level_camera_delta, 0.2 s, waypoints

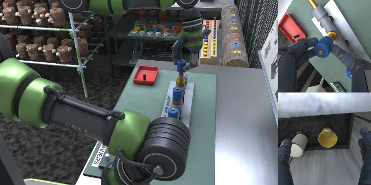R -42 529 294, 0 100 0, 98 0 -21, 126, tips 0 -75 146, 12 74 147, -12 74 147. L 133 460 810, -17 95 26, 50 31 -81, 22, tips 0 19 145, 12 -20 146, -12 -20 146. Base. Camera 617, -2 58 81, 100 4 0

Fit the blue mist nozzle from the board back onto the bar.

R500500500 L500502500500500499485t500490497i500508498m500508497 B500500500
